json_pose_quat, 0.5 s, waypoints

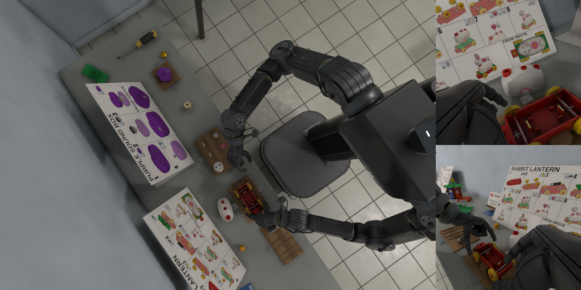R 396 -175 904, -25 62 -75, 90 44 7, 16, tips 13 19 104, 13 59 105, 5 36 62, -8 34 56, -18 33 50. L 458 -6 809, -1 -43 -90, -100 2 0, 51, tips 13 3 105, 12 -83 105, 5 -37 53, -8 -36 47, -18 -35 43. Base. Camera 506 -223 2058, -5 -7 -100, -82 57 1
{"right": {"position": [0.396, -0.175, 0.904], "rotation": [0.284, -0.484, -0.799, -0.214], "gripper": 0.016, "thumb": [0.013, 0.019, 0.104], "index": [0.013, 0.059, 0.105], "middle": [0.005, 0.036, 0.062], "ring": [-0.008, 0.034, 0.056], "little": [-0.018, 0.033, 0.050]}, "left": {"position": [0.458, -0.006, 0.809], "rotation": [0.159, 0.681, -0.698, 0.155], "gripper": 0.051, "thumb": [0.013, 0.003, 0.105], "index": [0.012, -0.083, 0.105], "middle": [0.005, -0.037, 0.053], "ring": [-0.008, -0.036, 0.047], "little": [-0.018, -0.035, 0.043]}, "base": [0.000, 0.000, 0.000]}

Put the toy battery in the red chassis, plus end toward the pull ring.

{"right": {"position": [0.430, -0.014, 0.861], "rotation": [0.210, -0.226, -0.946, -0.098], "thumb": [0.013, 0.019, 0.105], "middle": [0.005, 0.037, 0.062], "little": [-0.018, 0.032, 0.050]}, "left": {"position": [0.422, 0.163, 0.876], "rotation": [0.265, 0.659, -0.682, 0.174], "gripper": 0.056, "thumb": [0.013, 0.008, 0.104], "index": [0.012, -0.085, 0.105], "middle": [0.005, -0.036, 0.062], "ring": [-0.008, -0.034, 0.055], "little": [-0.018, -0.033, 0.047]}}
